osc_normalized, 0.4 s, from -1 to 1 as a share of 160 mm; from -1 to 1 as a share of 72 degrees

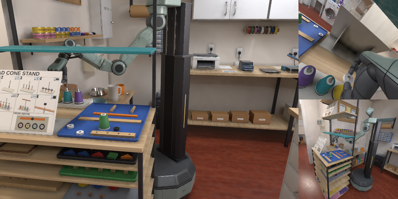R 741 -101 991, 7 -1 -100, 83 55 5, 13, tips 22 34 129, 23 77 131, 8 54 76, -13 51 68. Base. Camera 1096 1293 1327, -57 -76 -31, -80 60 0

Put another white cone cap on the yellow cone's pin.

[0.103, -0.169, -0.109, 0.007, 0.052, 0.056, 1.00, 0.000, 0.000, 0.000, 0.000, 0.000, 0.000, 0.000, 0.000, 0.000, 0.000, 0.000, 0.000, 0.000, 0.000, 0.000]
